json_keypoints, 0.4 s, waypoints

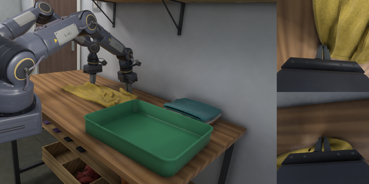R 685 -14 16, 25 2 -97, 8 -100 0, 6. L 583 214 14, 0 0 -100, -98 -19 0, 3. Base. Camera -84 -913 392, 65 70 -30, 75 -66 8
{"right": {"points": [655.2, -16.4, 132.3, 683.5, -0.8, 16.0, 685.7, -27.1, 16.0]}, "left": {"points": [583.4, 214.8, 134.2, 571.7, 212.2, 14.2, 594.6, 216.6, 14.2]}, "base": [0.0, 0.0, 0.000]}

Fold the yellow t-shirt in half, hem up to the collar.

{"right": {"points": [654.9, -20.1, 128.5, 683.5, -6.1, 12.2, 685.4, -29.5, 12.2]}, "left": {"points": [580.1, 214.4, 130.7, 566.7, 211.6, 10.8, 592.2, 216.6, 10.7]}, "base": [-0.1, 0.0, 0.000]}
